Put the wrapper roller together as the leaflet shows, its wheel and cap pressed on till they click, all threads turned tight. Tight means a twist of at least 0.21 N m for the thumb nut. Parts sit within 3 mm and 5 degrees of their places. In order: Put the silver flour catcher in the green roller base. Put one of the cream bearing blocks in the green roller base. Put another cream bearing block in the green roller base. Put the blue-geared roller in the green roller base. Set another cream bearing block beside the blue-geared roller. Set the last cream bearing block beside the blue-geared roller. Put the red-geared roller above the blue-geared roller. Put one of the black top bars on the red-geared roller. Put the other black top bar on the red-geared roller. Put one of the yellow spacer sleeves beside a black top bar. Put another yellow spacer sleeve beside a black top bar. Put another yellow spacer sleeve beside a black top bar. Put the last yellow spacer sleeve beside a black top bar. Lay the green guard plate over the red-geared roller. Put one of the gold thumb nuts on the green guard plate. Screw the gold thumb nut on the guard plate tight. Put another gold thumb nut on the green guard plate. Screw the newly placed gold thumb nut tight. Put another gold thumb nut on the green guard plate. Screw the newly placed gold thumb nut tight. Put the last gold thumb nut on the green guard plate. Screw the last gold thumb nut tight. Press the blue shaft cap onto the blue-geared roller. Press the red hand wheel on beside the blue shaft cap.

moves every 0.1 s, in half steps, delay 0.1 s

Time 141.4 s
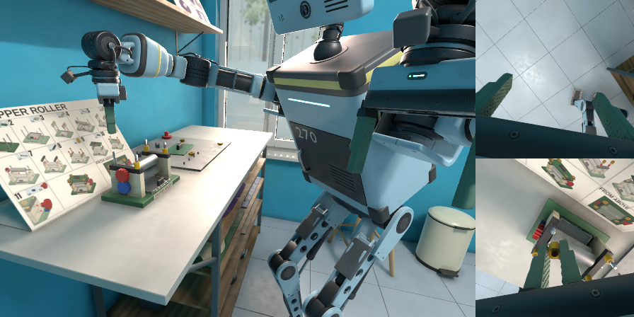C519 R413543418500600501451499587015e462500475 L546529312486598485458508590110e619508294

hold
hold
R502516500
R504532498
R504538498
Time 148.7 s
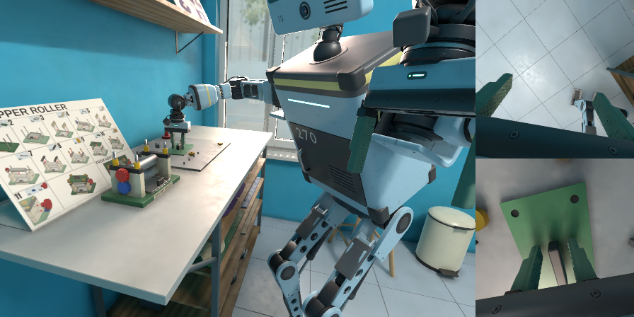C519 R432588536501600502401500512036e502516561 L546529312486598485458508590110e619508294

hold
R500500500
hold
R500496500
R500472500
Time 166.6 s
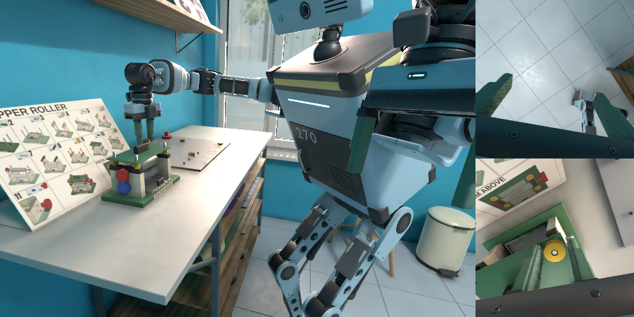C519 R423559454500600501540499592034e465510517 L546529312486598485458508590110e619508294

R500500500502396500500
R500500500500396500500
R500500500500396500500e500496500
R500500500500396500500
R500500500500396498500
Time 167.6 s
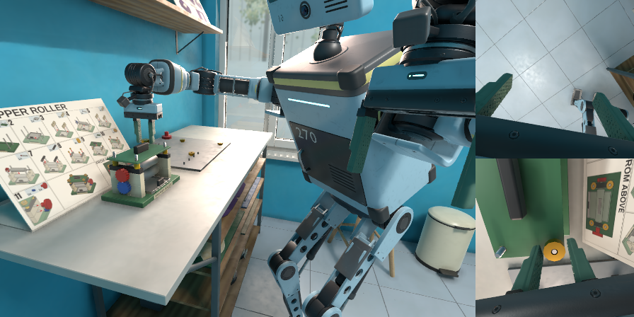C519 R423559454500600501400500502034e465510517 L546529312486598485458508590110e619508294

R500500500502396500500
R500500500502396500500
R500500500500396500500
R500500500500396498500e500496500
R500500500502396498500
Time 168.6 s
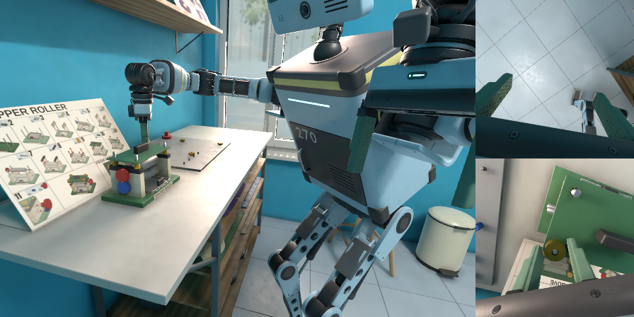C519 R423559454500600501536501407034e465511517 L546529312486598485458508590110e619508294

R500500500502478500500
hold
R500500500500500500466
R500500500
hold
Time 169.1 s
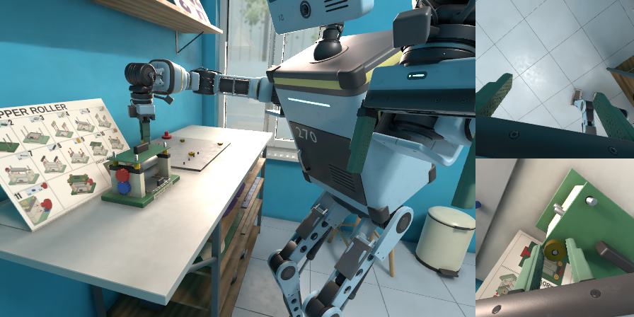C519 R423559454500600502552502415032e465510517 L546529312486598485458508590110e619507294

hold
R500500500500508500500
R500500500500544500500
R500500500498584500500
R500500500498600500500
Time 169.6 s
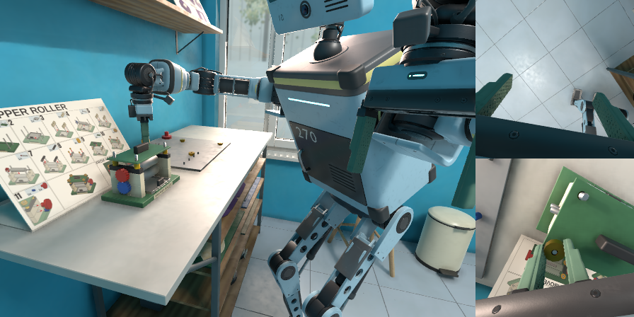C519 R423559454500600502532502405025e465510517 L546529312486598485458508590110e619507294

R500500500500602500500
R500500500498604500500
R500500500498604502500e500494502
R500500502500604502500
R500500502500604502500
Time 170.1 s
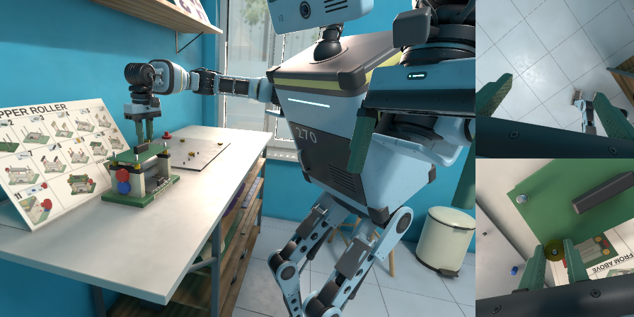C519 R423559454500600502439501421025e465510517 L546529312486598485458508590110e619508294

R500500502498604502500
R500500502500604502500
R500500502500604502500
R500500502500604502500e500492500
R500500502500604502500
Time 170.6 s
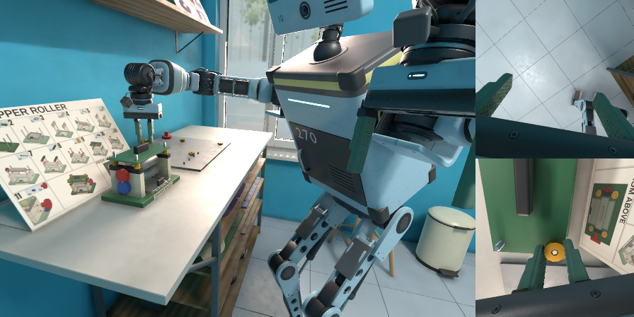C519 R423559454501600501400501506025e465511517 L546529312486598485458508590110e619508294

R500500502500604502500
R500500502500604502500
R500500502500604502500
R500500502502604502500
R500500502502606502500
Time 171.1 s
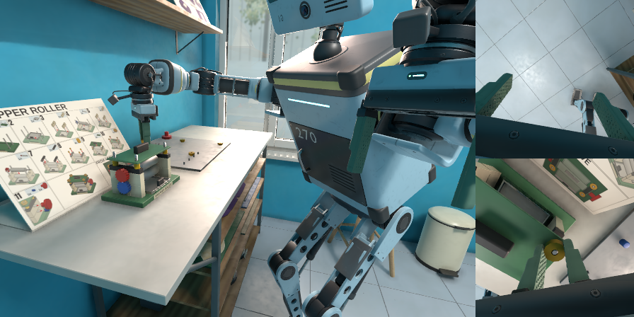C519 R423559454501600501450500586025e465510517 L546529312486598485458508590110e619508294

R500500502502606502500e500494500
R500500502502604502500
R500500502502604502500
R500500502502604502500
R500500500502604502500
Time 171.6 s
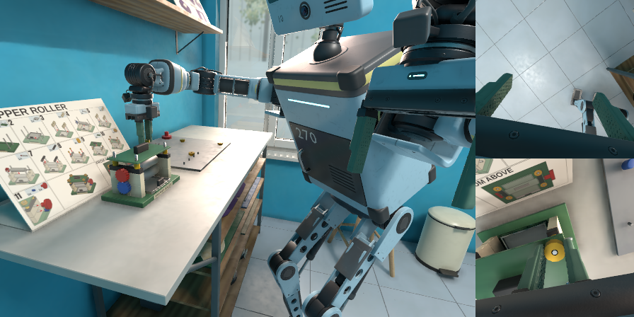C519 R423559454500600501545499589025e465510517 L546529312486598485458508590110e619508294

R500500500502604502500e500494498
R500500500500604500500
R500500500500604500500
R500500500500604500500
R500500500500596500500e500492498
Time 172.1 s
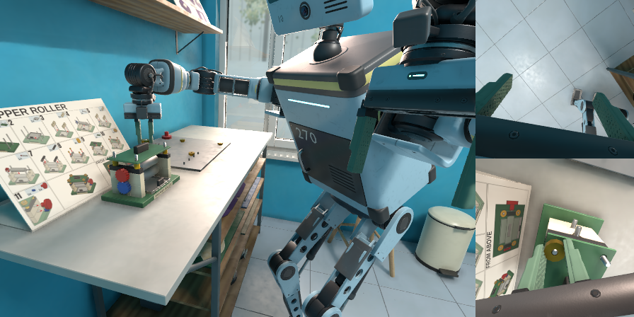C519 R423560454500600501599500512025e465510517 L546529312486598485458508590110e619508294

R500500500500560500500
hold
hold
hold
R500500500500500500510
R500500500500500500509
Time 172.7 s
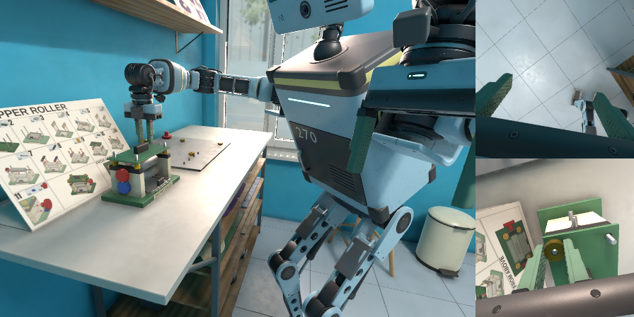C519 R423560454500600501597500476025e465509517 L546529312486598485458508590110e619508294

hold
hold
R500500500500476500500
R500500500500434500500
R500500500500406500500
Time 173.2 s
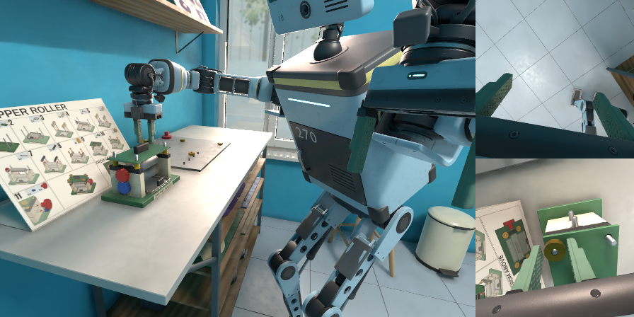C519 R423559454500600501599500483034e465509517 L546529312486598485458508590110e619508294

R500500500500398500500
R500500500500398500500
R500500500502396500500
R500500502502394500500e500496500
R500500500500396500500
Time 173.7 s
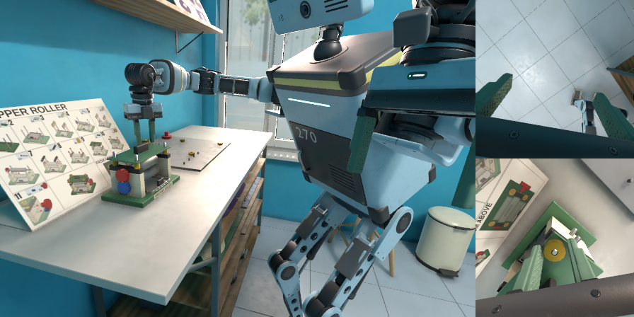C519 R423559454500600501572499569034e465510517 L546529312486598485458508590110e619508294

R500500500500396500500
R500500500500396500500
R500500500500396498500
R500500500500396498500e500496500
R500500500500396500500
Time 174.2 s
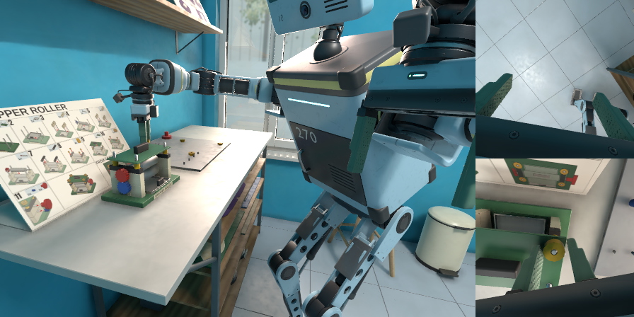C519 R423559454500600501482499598034e465511517 L546529312486598485458508590110e619508294

R500500500500396500500
R500500500500396500500
R500500500502396500500
R500500500502396500500
R500500500500396500500e500496500
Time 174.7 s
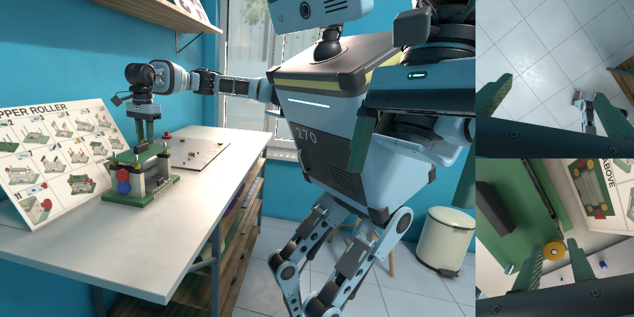C519 R423559454500600502408499540034e465511517 L546529312486598485458508590110e619508294

R500500500500396500500
R500500500500398498500
R500502500500396498500
R500500500500396500500
R500498500500396500500e500496500
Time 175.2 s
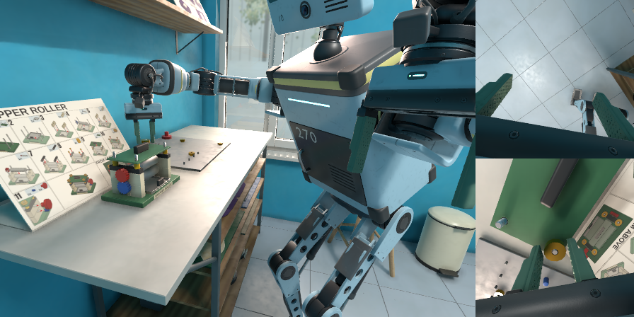C519 R423560454500600501416501446034e465511517 L546529312486598485458508590110e619508294

R500500500502396500500
R500500500502420500500
R500500500500462500500
R500500500500490500500
R500500500
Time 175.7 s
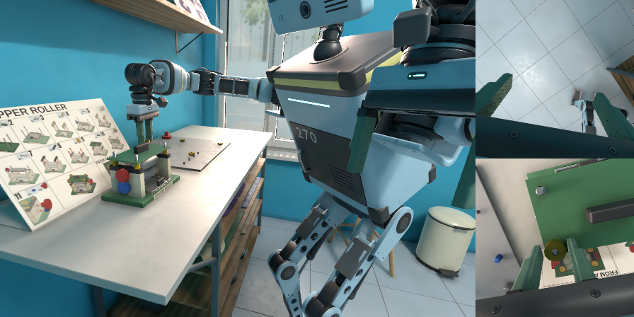C519 R423559454500600501476501403034e465511517 L546529312486598485458508590110e619508294

R500500500500500500466
hold
hold
hold
R500500502500524500500
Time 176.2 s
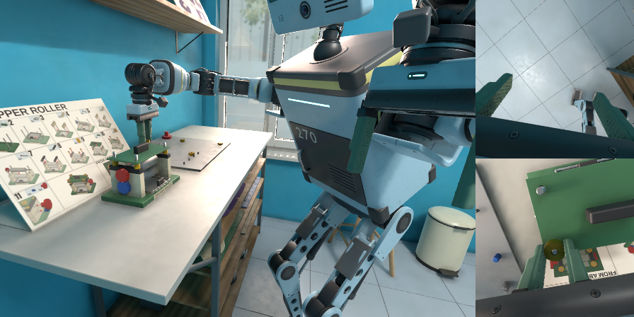C519 R423560454499600501477501403025e465511517 L546529312486598485458508590110e619508294

R500500500500566500500
R500500500500594500500
R500500500500602500500e500492498
R500500502500604500500
R500500502500606500500
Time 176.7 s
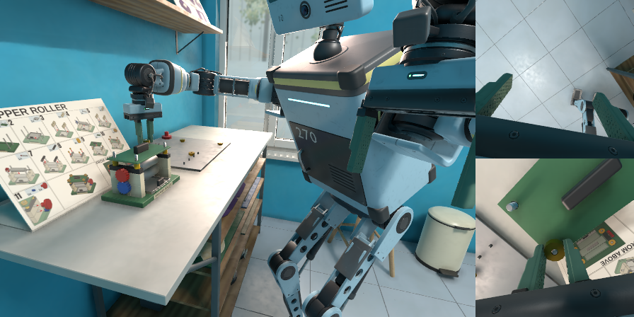C519 R423560454500600502425501434025e465511517 L546529312486598485458508590110e619507294

R500500502500604502500
R500500500498604502500
R500500500498604502500
R500500500500604502500e500492500
R500500500500604502500
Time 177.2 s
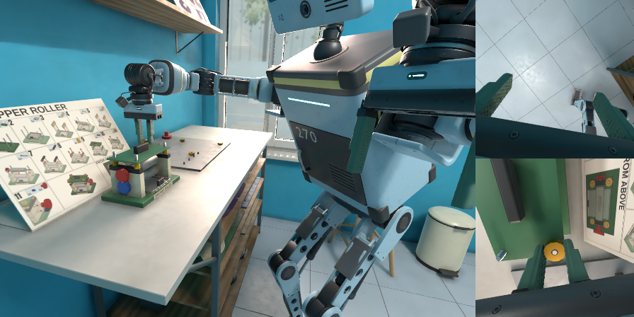C519 R423560454500600501403500526025e465511517 L546529312486598485458508590110e619507294

R500500502500604502500
R500500502500604502500
R500500502500604502500
R500500500500604502500
R500500500500604502500
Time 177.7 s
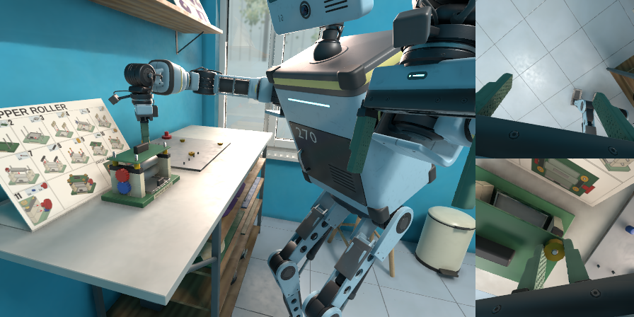C519 R423560454501600501468499595025e465510517 L546529312486598485458508590110e619508294

R500500502502604502500e500496500
R500500502502604502500
R500500502502606502500
R500500502502606502500
R500500502500604502500e500494500
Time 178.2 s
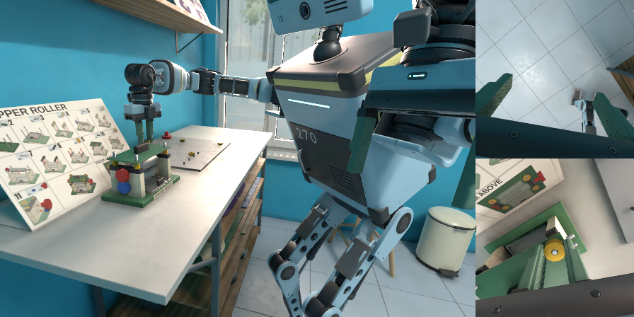C519 R423560454500600501561499579025e465510517 L546529312486598485458508590110e619508294

R500500502500604502500
R500500502500604502500
R500500502500604502500
R500500502500580502500
R500500502500540502500
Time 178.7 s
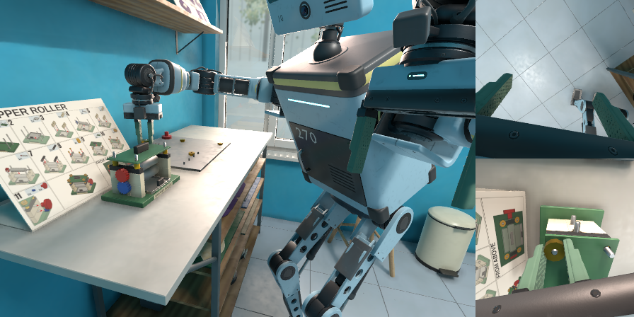C519 R423560454500600501600500493025e465510517 L546529312486598485458508590110e619508294

hold
hold
R500500502500498500510
R500500502500498500509
hold
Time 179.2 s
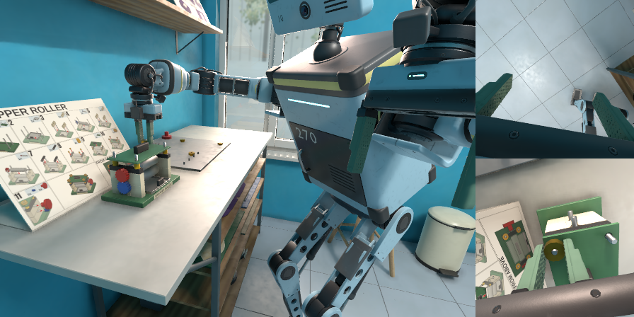C519 R423560454500600501597500476032e465510517 L546529312486598485458508590110e619508294

R500500498500500502500
R500500498500492502500
R500500500502456500500e500492498
R500500500502418500500
R500498500500400500500
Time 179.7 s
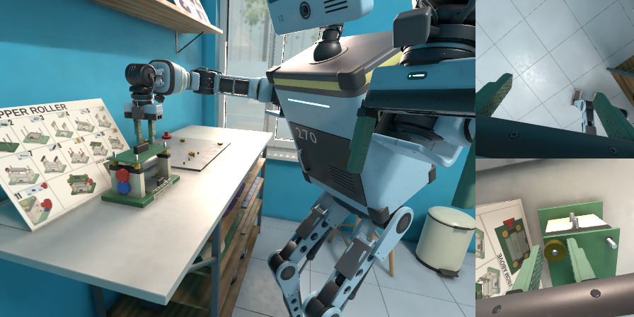C519 R423560454500600502599500490034e465510517 L546529312486598485458508590110e619508294

R500500500500396498500
R500500500500396498500
R500500500500396500500
R500500500500396500500e502496504
R500500500500396500500
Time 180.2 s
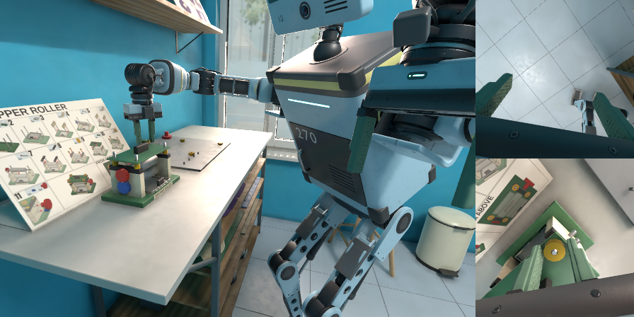C519 R423560454500600501565499576034e465510517 L546529312486598485458508590110e619508294

R500500500500396500500
R500502500502396500500
R500500500502396500500
R500500500500396500500e500494500
R500500500500396498500
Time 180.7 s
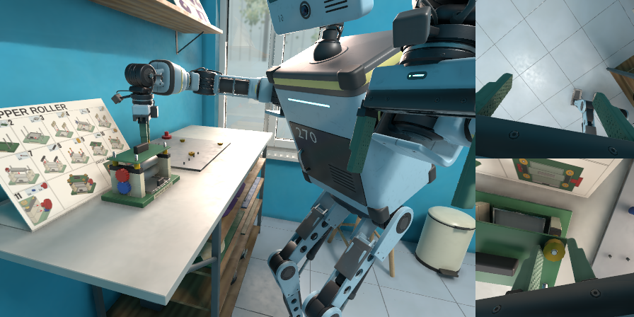C519 R423560454500600502473498596034e465511517 L546529312486598485458508590110e619508294

R500500500500396498500
R500500500500396500500
R500500500500396500500
R500500500500396500500
R500500500500396500500
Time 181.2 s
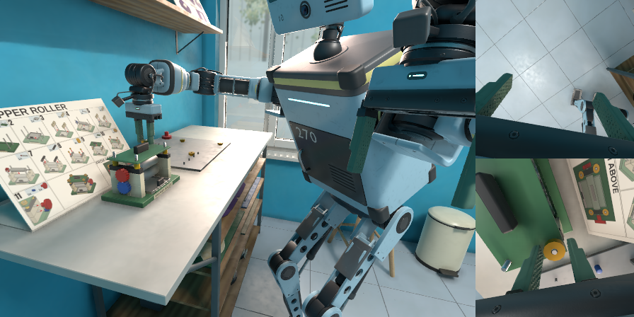C519 R423560454500600501405499531034e465511517 L546529312486598485458508590110e619508294

R500500500500396500500e500494500
R500500500502396500500
R500498500502398500500
R500500500500398498500
R500500500500396498500
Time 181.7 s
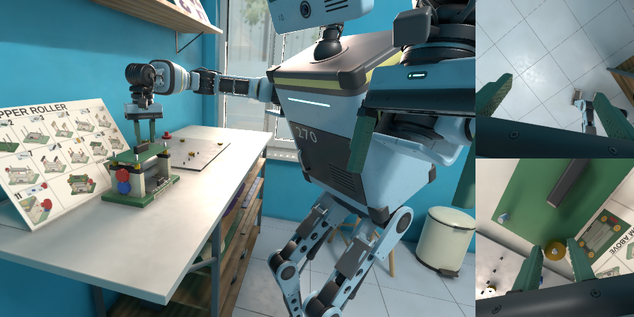C519 R423560454499600502421501439034e465510517 L546529312486598485458508590110e619507294

R500500500500402500500
R500500500500438500500
hold
hold
R500500500500500500466
